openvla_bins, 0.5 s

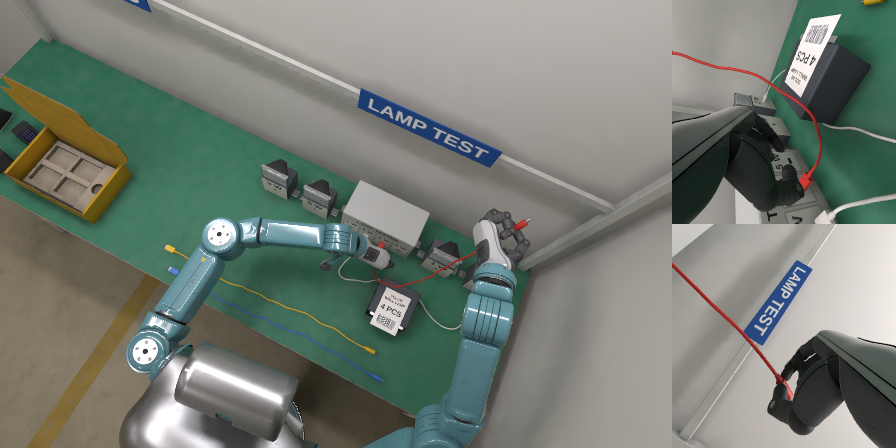R 336 4 804, 82 -32 47, -49 -83 28, 1, tips 18 35 106, 19 57 108, 6 45 64. L 117 88 1255, 14 -4 99, -89 -44 11, 12, tips 18 -28 106, 18 -66 108, 6 -44 74. Base. Camera 1289, 6 -35 -93

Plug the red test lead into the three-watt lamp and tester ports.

128 128 128 128 128 128 0 128 128 128 128 128 128 128 128 128 120 130 121 129 125 120 32 128 128 128 128 128 128 128 128 128 128 128 128
